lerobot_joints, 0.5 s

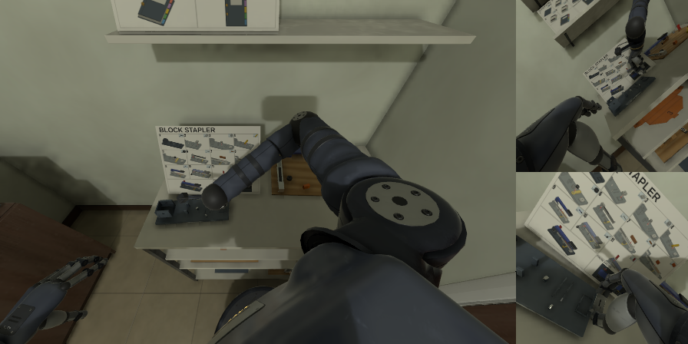R joints 74 38 -110 115 34 -91 126, 470 -178 872, 0 0 -100, 80 -60 0, 31, tips 15 25 124, 24 70 125, 6 70 125, -10 42 56, -22 41 51. L joints 107 81 -145 124 -129 -5 -163, 424 226 956, 27 -32 -91, -58 69 -42, 96, tips 15 12 123, 21 -106 124, 4 -106 125, -13 -107 122, -28 -104 102. Torso joints 760. Base. Head -41 49. Camera 110 -49 1468, 49 -42 -76, -65 -76 0
{"right_j1.pos": 74.4, "right_j2.pos": 37.9, "right_j3.pos": -109.5, "right_j4.pos": 115.4, "right_j5.pos": 34.2, "right_j6.pos": -91.2, "right_j7.pos": 126.3, "right_grip.pos": 32, "right_thumb_x.pos": 15.0, "right_thumb_y.pos": 24.6, "right_thumb_z.pos": 124.2, "right_index_x.pos": 24.0, "right_index_y.pos": 70.0, "right_index_z.pos": 125.5, "right_middle_x.pos": 6.3, "right_middle_y.pos": 70.4, "right_middle_z.pos": 124.7, "right_ring_x.pos": -9.6, "right_ring_y.pos": 42.1, "right_ring_z.pos": 56.2, "right_little_x.pos": -21.8, "right_little_y.pos": 41.5, "right_little_z.pos": 50.7, "left_j1.pos": 106.8, "left_j2.pos": 80.9, "left_j3.pos": -145.0, "left_j4.pos": 123.9, "left_j5.pos": -129.4, "left_j6.pos": -5.1, "left_j7.pos": -163.2, "left_grip.pos": 100, "left_thumb_x.pos": 15.1, "left_thumb_y.pos": 12.0, "left_thumb_z.pos": 123.1, "left_index_x.pos": 21.1, "left_index_y.pos": -105.7, "left_index_z.pos": 124.2, "left_middle_x.pos": 4.0, "left_middle_y.pos": -106.2, "left_middle_z.pos": 125.3, "left_ring_x.pos": -12.5, "left_ring_y.pos": -106.9, "left_ring_z.pos": 121.5, "left_little_x.pos": -28.1, "left_little_y.pos": -104.4, "left_little_z.pos": 102.2, "t1.pos": 759.8, "forward.pos": 0.0, "left.pos": 0.0, "turn_left.pos": 0.0, "pan.pos": -40.5, "tilt.pos": 49.4}

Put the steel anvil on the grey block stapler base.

{"right_j1.pos": 71.8, "right_j2.pos": 35.1, "right_j3.pos": -109.9, "right_j4.pos": 110.8, "right_j5.pos": 32.3, "right_j6.pos": -89.1, "right_j7.pos": 126.2, "right_grip.pos": 16, "right_thumb_x.pos": 17.0, "right_thumb_y.pos": 45.8, "right_thumb_z.pos": 118.2, "right_index_x.pos": 22.8, "right_index_y.pos": 59.7, "right_index_z.pos": 122.9, "right_middle_x.pos": 5.4, "right_middle_y.pos": 61.7, "right_middle_z.pos": 121.5, "right_ring_x.pos": -9.8, "right_ring_y.pos": 41.9, "right_ring_z.pos": 56.4, "right_little_x.pos": -21.2, "right_little_y.pos": 40.7, "right_little_z.pos": 51.1, "left_j1.pos": 106.9, "left_j2.pos": 80.8, "left_j3.pos": -145.1, "left_j4.pos": 123.9, "left_j5.pos": -129.5, "left_j6.pos": -5.1, "left_j7.pos": -163.1, "left_grip.pos": 100, "left_thumb_x.pos": 15.0, "left_thumb_y.pos": 12.0, "left_thumb_z.pos": 123.1, "left_index_x.pos": 21.1, "left_index_y.pos": -105.7, "left_index_z.pos": 124.2, "left_middle_x.pos": 4.0, "left_middle_y.pos": -106.2, "left_middle_z.pos": 125.3, "left_ring_x.pos": -12.6, "left_ring_y.pos": -106.9, "left_ring_z.pos": 121.5, "left_little_x.pos": -28.2, "left_little_y.pos": -104.4, "left_little_z.pos": 102.2, "t1.pos": 759.7, "forward.pos": 0.0, "left.pos": 0.0, "turn_left.pos": 0.0, "pan.pos": -40.5, "tilt.pos": 49.4}
